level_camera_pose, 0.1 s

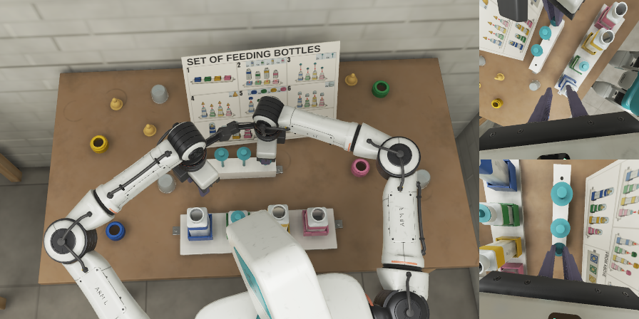R 52 1338 558, 0 100 0, 7 0 100, 18. L -118 1218 435, 0 100 0, 65 0 -76, 36. Base. Camera 1446, -1 93 38, 100 1 0
R513835390500600500507500600018 L470804359500600500565500424036 B500500500

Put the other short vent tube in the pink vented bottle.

R513835390500600500507500600004
